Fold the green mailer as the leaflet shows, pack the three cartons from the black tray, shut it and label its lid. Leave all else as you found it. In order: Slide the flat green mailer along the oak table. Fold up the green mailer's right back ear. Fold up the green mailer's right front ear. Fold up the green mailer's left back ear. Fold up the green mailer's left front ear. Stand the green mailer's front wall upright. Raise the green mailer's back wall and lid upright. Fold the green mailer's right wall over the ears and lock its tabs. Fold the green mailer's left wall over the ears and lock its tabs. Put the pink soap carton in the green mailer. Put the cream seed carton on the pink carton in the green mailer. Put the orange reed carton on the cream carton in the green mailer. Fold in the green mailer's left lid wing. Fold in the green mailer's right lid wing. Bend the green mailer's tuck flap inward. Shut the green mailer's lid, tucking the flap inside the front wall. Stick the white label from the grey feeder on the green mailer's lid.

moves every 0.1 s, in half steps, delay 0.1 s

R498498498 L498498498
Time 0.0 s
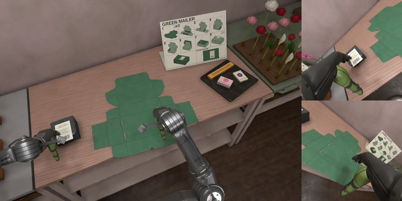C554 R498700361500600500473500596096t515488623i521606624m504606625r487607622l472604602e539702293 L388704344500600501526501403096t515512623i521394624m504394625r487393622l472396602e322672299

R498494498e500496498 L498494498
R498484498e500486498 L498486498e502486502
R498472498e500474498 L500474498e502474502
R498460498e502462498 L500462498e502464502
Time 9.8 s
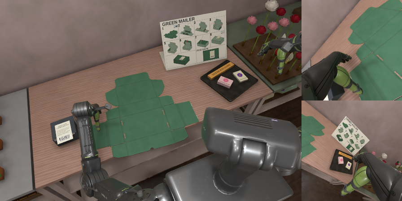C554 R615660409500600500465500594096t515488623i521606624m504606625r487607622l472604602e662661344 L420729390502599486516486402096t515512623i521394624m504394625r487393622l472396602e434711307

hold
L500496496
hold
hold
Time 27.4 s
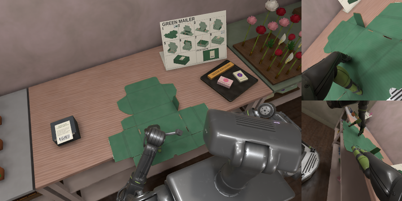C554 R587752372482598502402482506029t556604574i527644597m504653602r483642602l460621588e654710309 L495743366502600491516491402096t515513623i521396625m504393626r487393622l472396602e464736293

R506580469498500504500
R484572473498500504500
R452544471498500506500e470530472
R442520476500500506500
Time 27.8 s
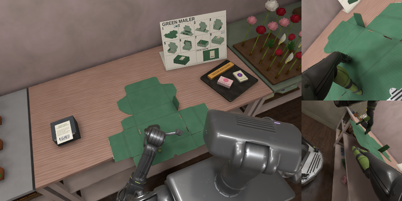C554 R586765366479598501402479506029t556604574i527644597m504653602r483642602l460621588e649716301 L495743366501600491516491402096t515513623i521396625m504394626r487393622l472396602e464736293

R465506489
hold
Lm500492499
hold
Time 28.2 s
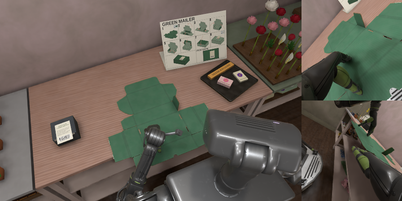C554 R580766363477597502403477506029t556604574i527644597m504653602r483642602l460621588e647717300 L495743366501600492516491402096t515513623i521396625m504394626r487393622l472396602e464736293

R496498502
R496496502
R496472506500498500500
R497446510500494500500
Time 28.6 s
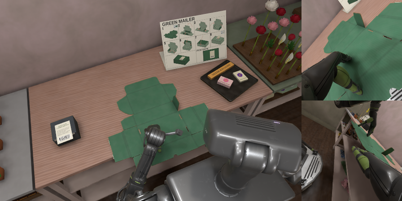C554 R580765363477597502403477506029t556604574i527644597m504653602r483642602l460621588e648717300 L495743366502600491516491402096t515513623i521396625m504393625r487393622l472396602e464736293

R489434511498492500500
R481436509498488500500
R466444504500486500500
R450456500500484500500
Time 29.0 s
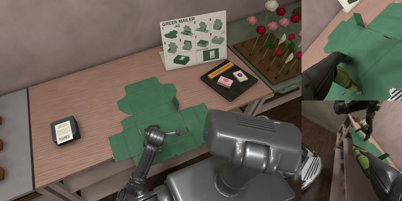C554 R577752365477597500403477498029t556604574i527644597m504652603r483642602l460621588e651714309 L495743366501600491516491402096t515513623i521396625m504393625r487393622l472396602e464736293

R440474496498482500500i500498502
R435492495498482500500i500500499m500502498
R437506493500486500500i500500499m501503497 Lm501492500
R445518492500488500500
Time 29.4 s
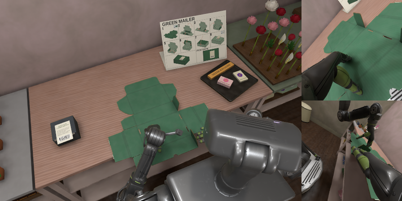C554 R563748363478597496404477485029t556604574i527643597m504653602r483642602l460621588e647717320 L495743367502600491516491402096t515513623i521396625m504394625r487393622l472396602e464736293

R459524493500492500500
R472528496500494498500m501501498l500499500
R478530498500496496500m501500500
R480528499502496496500
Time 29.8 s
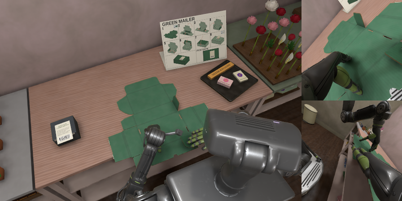C554 R556754362479598495404479480030t556604574i527643597m505655600r483642601l461619590e643721323 L495743366501600491516491402096t515513623i521396625m504393625r487393622l472396602e464736293

R486518501m500499501l499504495
R494504502m499499502
R506466506499502492500r499502497 Lm501493501
R515426513501506484500m499499502r499503496
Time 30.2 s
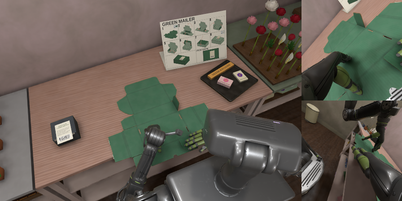C554 R556753362481598496404481479030t556604574i527643597m505655601r483642601l460620588e642721324 L495743366501600491516491402096t515513623i521396625m504393625r487393622l472396602e464736293

R514406525503510482500m500498502e508476554
R504406534503514482500m500499500r500503496
R493408543503518480500
R484414549503520480500m500499500 Lm501492500
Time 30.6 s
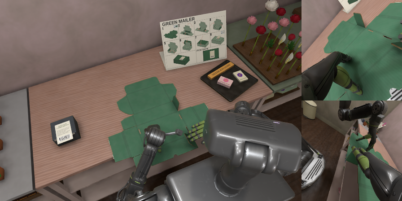C554 R558735367493600499401493487028t556604574i527643597m504651606r482643600l460621588e642716339 L495743367501600491516491402096t515513623i521396625m504394625r487393622l472396602e464736293

R487444537501516486500m500499500r500502497
Rm500503495
hold
hold
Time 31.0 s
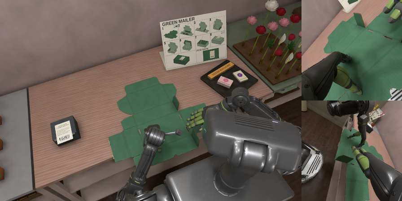C554 R557725372501600500400501496027t556604574i527643597m504649608r483642601l460621588e638714348 L495743367502600491516491402096t515513623i521396625m504394626r487393622l472396602e464736293

hold
hold
hold
Rm500499500 L496504498m500492500
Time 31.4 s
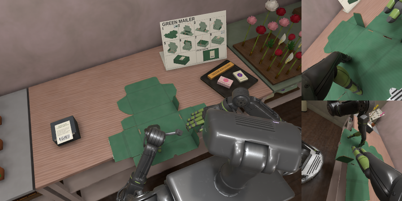C554 R557725372501600500400501496027t556604574i527643597m504650606r483642601l460621588e638714348 L495743366501600491516491402096t515513623i521396625m504393625r487393622l472396602e464736293

R494500504m500503496 L492486499486502497500e484486529
R488500503500506500500 L474480504492510495500e457476521
R480498501500512500500 L450478502498518494500m500504500e446476500
R468496498500520500500 L426486497501524492500m500507500
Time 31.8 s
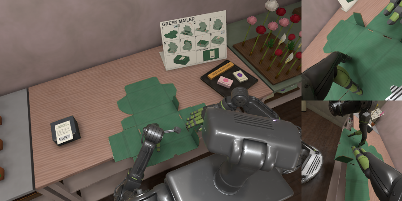C554 R556726374501600500400501499027t556604574i527643597m504650607r483642601l460621588e637715349 L491741367503599487511486402096t515513623i521396625m504386625r487393622l472396602e457733296

R460498499500528498500 L410496499503528490500m500507500
R456498503500532498500 L402502499503530490500
R454500503500534500500 L404502501505532492500
R454500503502534500500 L404502503507532491500
